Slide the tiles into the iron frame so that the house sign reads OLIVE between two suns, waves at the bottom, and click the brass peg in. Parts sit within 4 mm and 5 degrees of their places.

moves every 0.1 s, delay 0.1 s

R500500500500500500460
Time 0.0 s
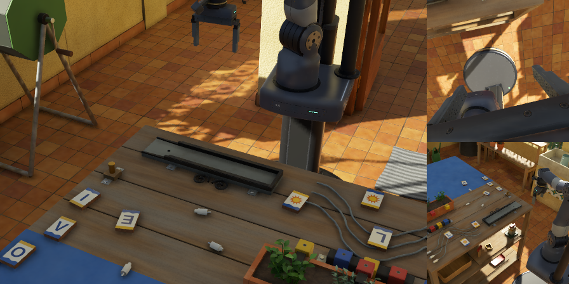C534 R501684640501600501406500534110e566603688

R501500499500500500460
R503501497500500500460
R509504491499500500467
R518508482
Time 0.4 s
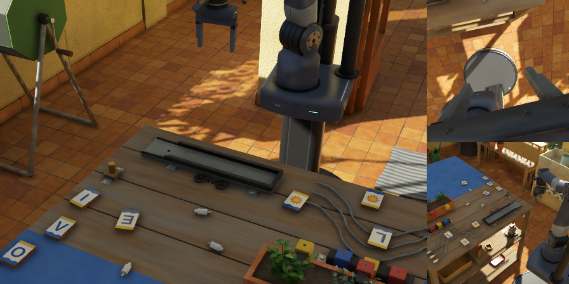C534 R503684638501600500406500534080e566603688

R526511473500501501500
R531513468
R533514466499501500500
R534514465499501499500
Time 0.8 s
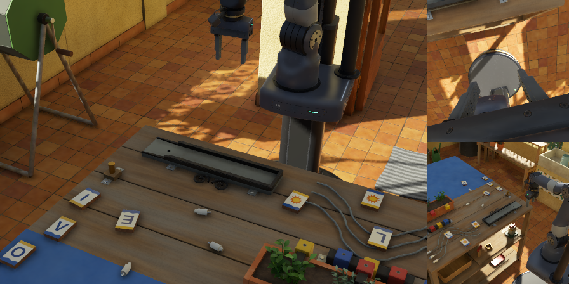C534 R514689627499600501406499535065e566603688

R535515464
R534515464500501499500
R534514465
R535514464499501499500
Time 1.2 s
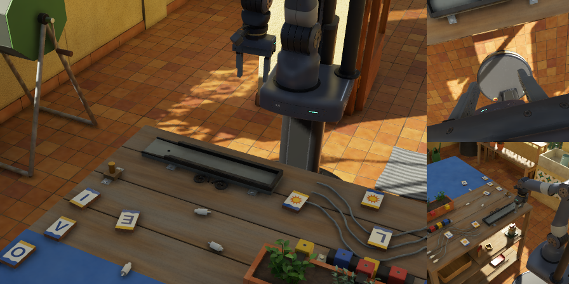C534 R531696610500600501407499536065e564604680

R535515464
R534515464499501500500
R534514464
R534514465499501499500
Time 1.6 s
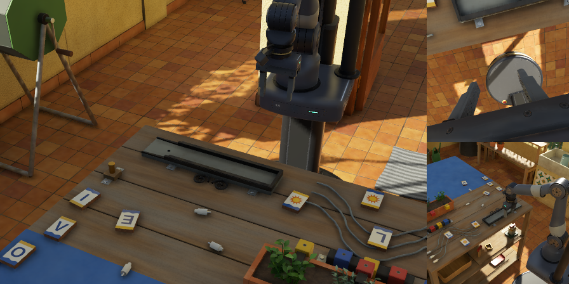C534 R545702596499600501407499537065e564605671

R534515465
R533514465500501499500
R534514464
R534514465499501500500
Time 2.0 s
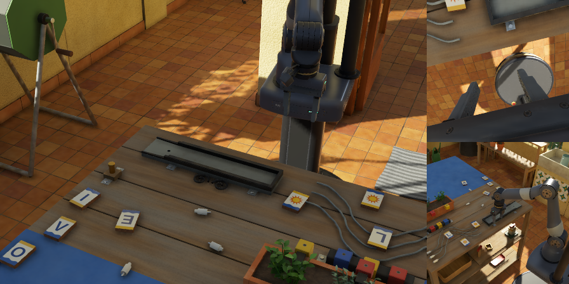C534 R562709579500600501408499539065e567611654

R535515465499501500500
R533514466499501499500
R534514465499501499500
R534514465
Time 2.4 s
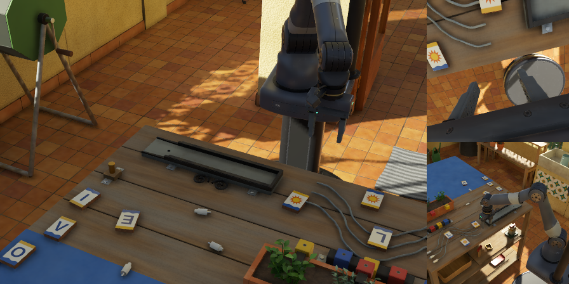C534 R576715566500600500408500540065e571617643

R533514466500501500500
R533514466
R532513467499501499500
R530512470499501499500
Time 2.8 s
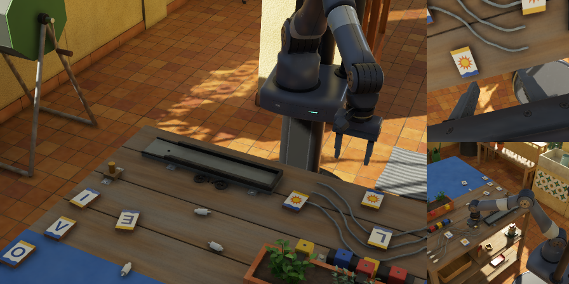C534 R591722551499600501409499541065e578628629

R523509477
R514506485
R507504493
R503505498500501500500
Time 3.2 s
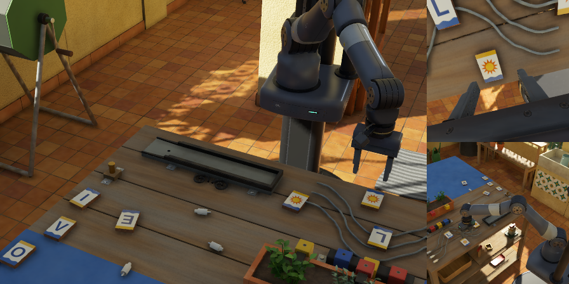C534 R600726542500600500409500542065e584638620

R500505500
R499506501
R499504502
hold
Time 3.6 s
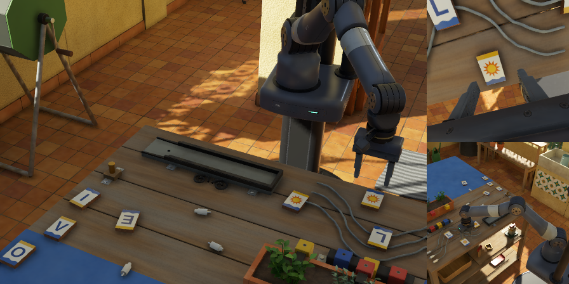C534 R601729541500600501410500543065e585640619

R499499501
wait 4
R499498502
hold
R499498502
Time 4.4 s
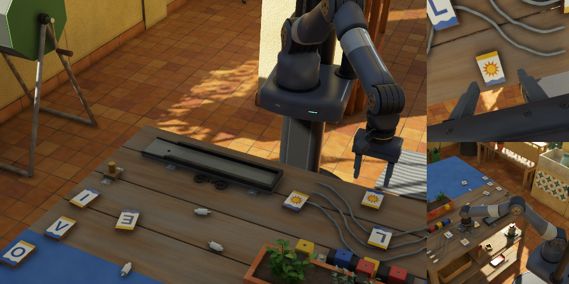C534 R600729541500600501409500543065e584640619

hold
hold
R502501499
R505504496
R507510495
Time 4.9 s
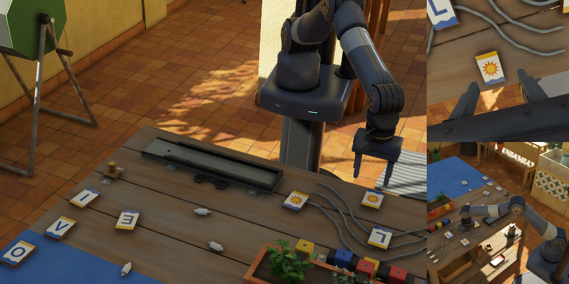C534 R601729541500600500410500543065e585640619

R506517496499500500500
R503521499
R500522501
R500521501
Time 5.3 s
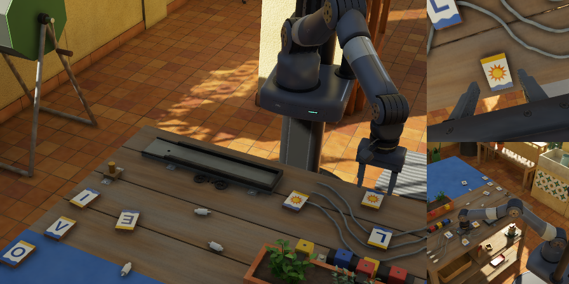C534 R603736539500600500409500543065e586645616

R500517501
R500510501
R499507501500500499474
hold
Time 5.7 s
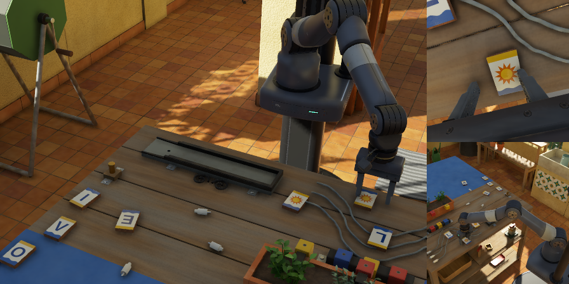C534 R603742539499600500409500543065e587648615

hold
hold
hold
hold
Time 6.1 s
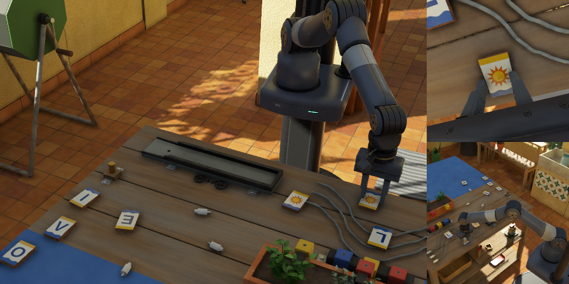C534 R603742539499600500410499543039e587648614

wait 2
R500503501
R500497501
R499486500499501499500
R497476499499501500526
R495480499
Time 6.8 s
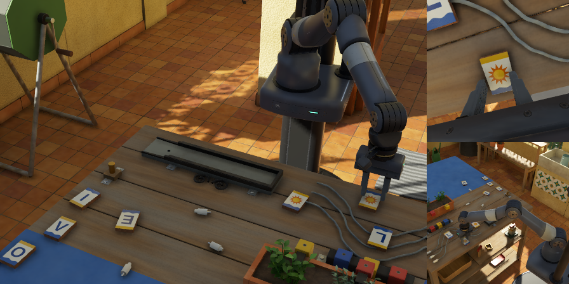C534 R603738539500600500410500543039e586647615

R495488499500501500500
hold
hold
hold
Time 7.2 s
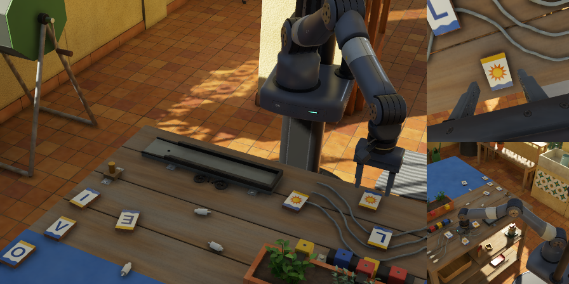C534 R601734538500600500410500544065e585645616

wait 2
R499501501
R499504501
R499510501500500499500
R500516501
R500518501
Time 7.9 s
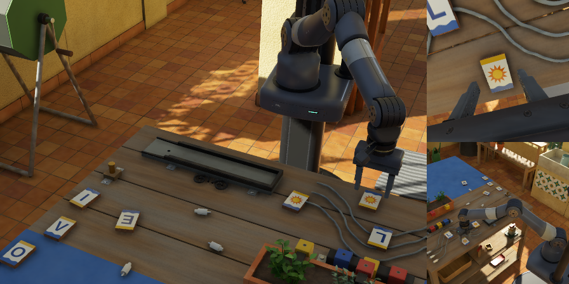C534 R601737538500600500410500544065e585646615

R500516501
R499510501
R499503500
R499500501
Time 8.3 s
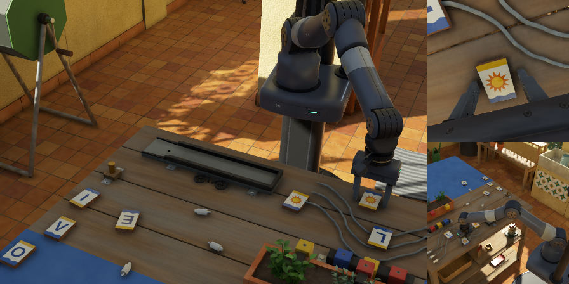C534 R601744538500600500410500544065e586649613

hold
hold
R500499501500500500474
hold
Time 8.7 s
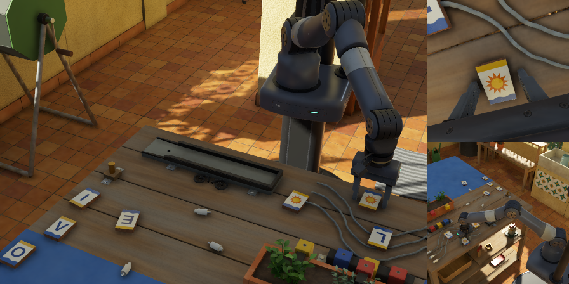C534 R601744538500600500410500544059e586649613

hold
hold
hold
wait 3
R499496501
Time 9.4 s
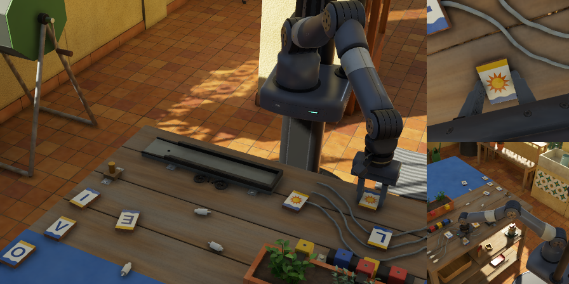C534 R601744538500600500410500544045e586649613

R499491501
R499480501
R497470502499501500500
R489463507500505500500
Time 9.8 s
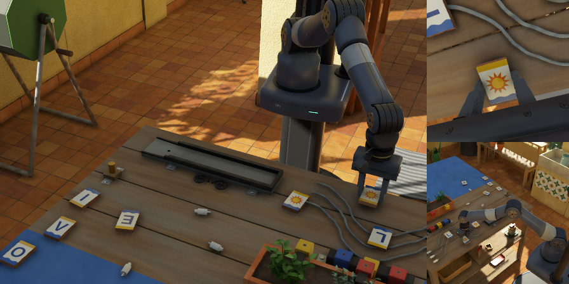C534 R601736538500600500411500545045e585646616

R480459511500509500500
R470461516500513500500
R461467520500517500500
R456478523500519500500
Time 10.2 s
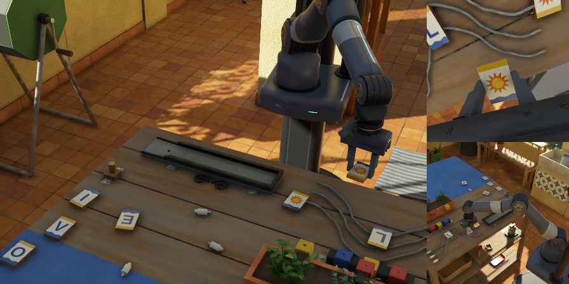C534 R591722543500600499419501558045e580636621

R454488524500520500500
R454495524501520500500
R454498524501520500500
R455499523500520500500
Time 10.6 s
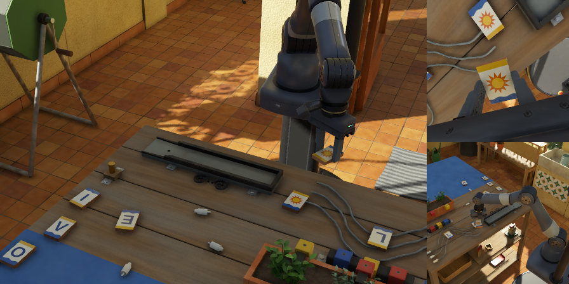C534 R571717553501600500440500580045e571626630

R454499524500520500500
R453499524500520500500
R454499524500520501500
R454499524500520501500
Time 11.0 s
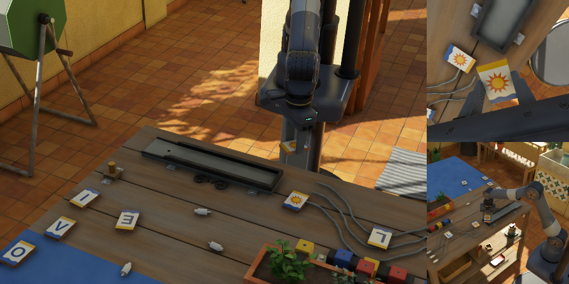C534 R550718562501600500467501594045e563621637

R455498524500520500500
R453499524500520500500
R454499524500520500500
R455499523500520500500
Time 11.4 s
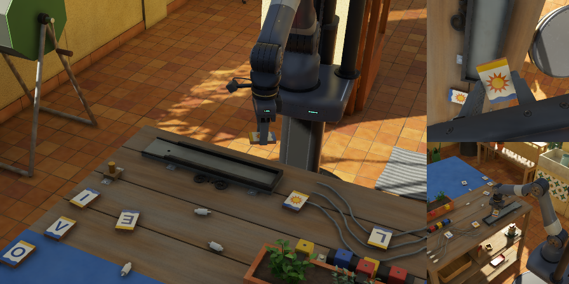C534 R528717573500600499501501600045e553618644

R456499523500520500500
R461499520500517501500
R468499517501514501500
R480499511501509500500
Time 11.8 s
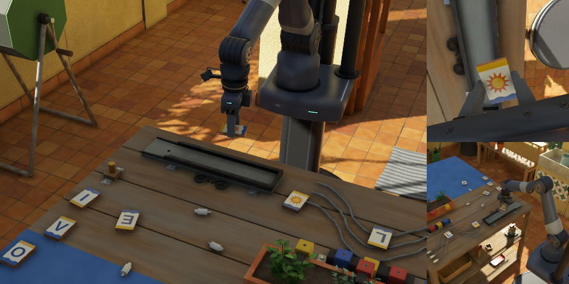C534 R512717580500600499524501597045e547618646

R490500505500504500500
R497500502
hold
hold
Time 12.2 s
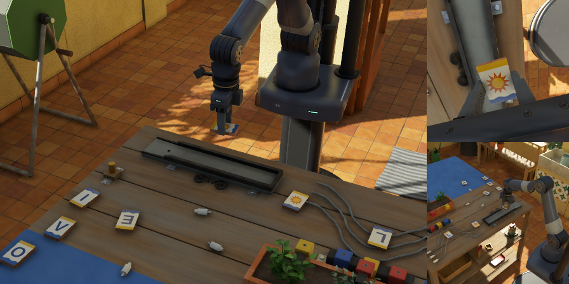C534 R508717582500600500530500595045e545618647

hold
hold
R501499501
R501499500
R501499500
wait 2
B500499501
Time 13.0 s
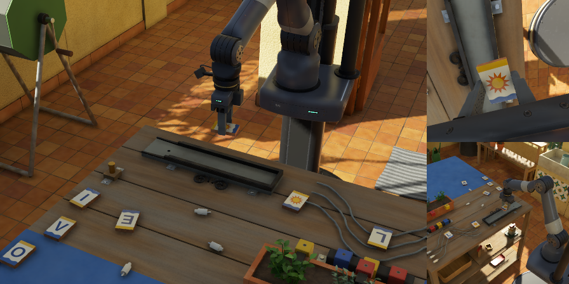C534 R508717582500600500530500595045e545618647

B499495504
B498490509
B497484514
B496478518
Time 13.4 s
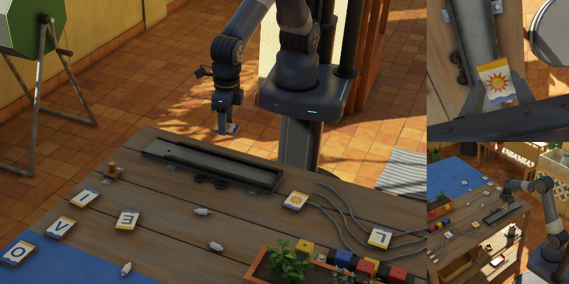C534 R508717582500600500529500596045e544618648

B495473522
B495468527
B494464531
B493460535
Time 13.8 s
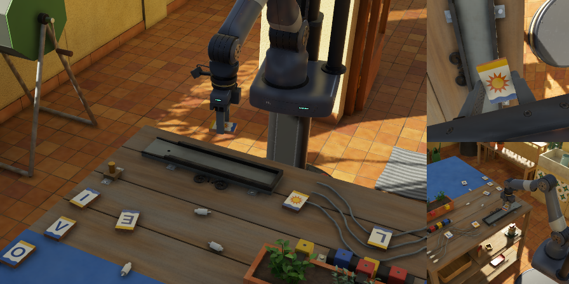C534 R507717584500600500522500597045e537618651

B493454539
B493450543
B492447545
B491443549
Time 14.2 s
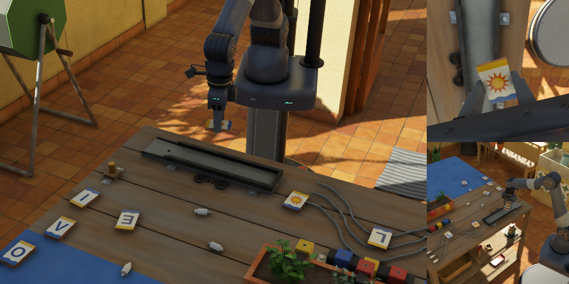C534 R503717586500600500509500600045e523618658

B491439551
B491437554
B491435556
B490432558
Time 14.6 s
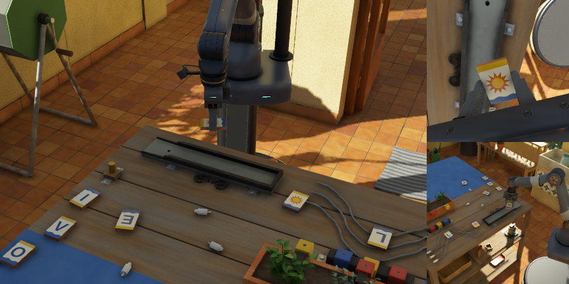C534 R499717588500600500495500600045e511618661

B490430559
B490428561
B490427562
B490427562
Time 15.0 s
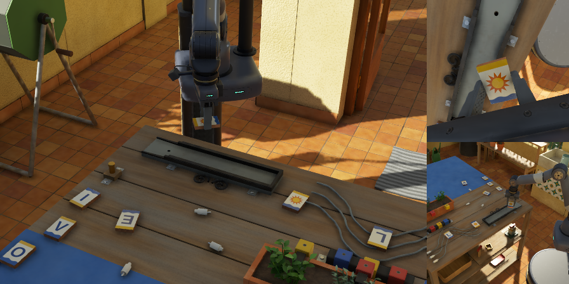C534 R493717589500600500475500597045e487618664

B490428561
B490428561
B490429561
B491429561
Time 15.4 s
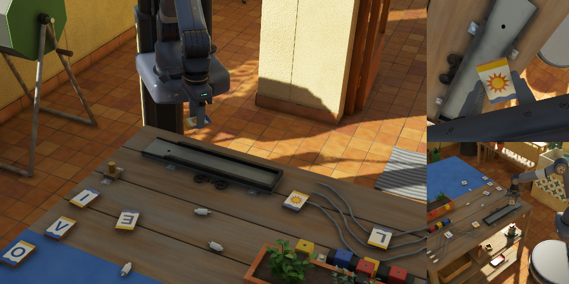C534 R488717590500600500459500591045e472618663

B491430560
R499500500 B490433556
B490436555
B491438553
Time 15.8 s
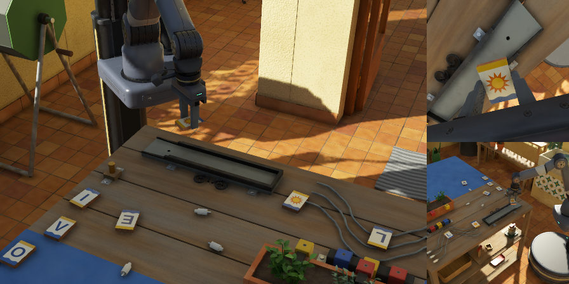C534 R482717589500600500442500581045e450618656

B492440551
B492444547
B492448545
B492453541
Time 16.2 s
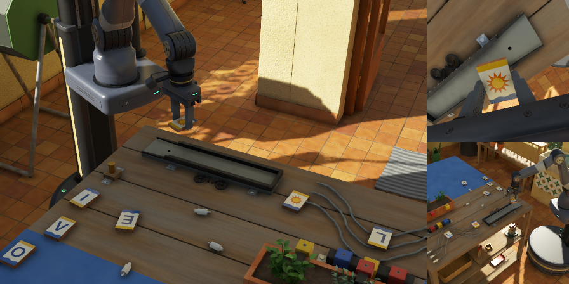C534 R477717588500600500430500571045e436618649

B493456537
B494460534
B494466529
B495470525
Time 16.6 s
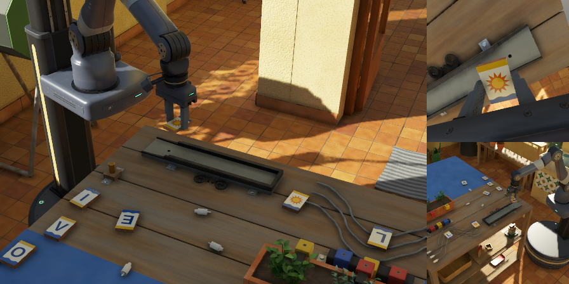C534 R474717586500600500423500564045e428618645

B496475521
B497481517
B497486512
B498491507
